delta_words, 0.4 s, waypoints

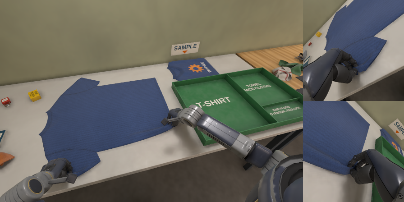R 114 644 468, 0 100 1, -25 -1 97, 0, tips 17 49 120, 29 55 124, 4 57 124, -12 54 122, -28 56 109. L -343 644 216, 0 100 1, 25 1 -97, 0, tips 16 -48 120, 24 -58 125, 4 -56 124, -12 -54 122, -28 -56 109. Base. Head -15 45. Camera 659, 0 71 71, 100 0 0

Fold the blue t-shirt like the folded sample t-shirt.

R down 2 near 2 tipnear 1 ccw 1t504528483i491483493m501490496r500499500l500499500 L near 2 tipnear 1t505471482i496522491m501508496r500500500l501501500 B500500500
